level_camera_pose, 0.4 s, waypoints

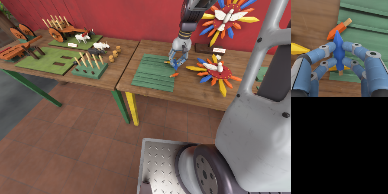R 188 376 516, -1 100 0, -100 -1 4, 12, tips 19 -14 146, 18 13 146, -18 13 146, -18 -14 146. Base. Camera 1299, 0 83 56, 100 0 0
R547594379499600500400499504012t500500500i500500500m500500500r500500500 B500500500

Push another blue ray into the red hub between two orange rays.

R572593366500600501401500485000t500521489i500469482m500471483r500530483
